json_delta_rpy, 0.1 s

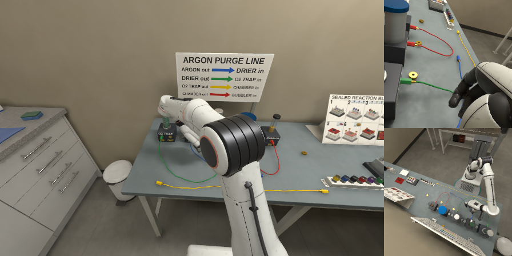R 596 137 931, 23 -11 -97, -46 -89 0, 24, tips 23 35 155, 24 99 157, 9 62 105, -14 57 93, -31 57 81. Base. Camera 28 163 1491, 79 4 -62, 6 -100 0

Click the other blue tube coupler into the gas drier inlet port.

{"arm": {"position": {"x": -6.3, "y": -17.9, "z": -0.4}, "rotation": {"roll": -0.2, "pitch": -0.1, "yaw": -4.0}, "little": {"little_x": 0.0, "little_y": -0.6, "little_z": 1.1}}}
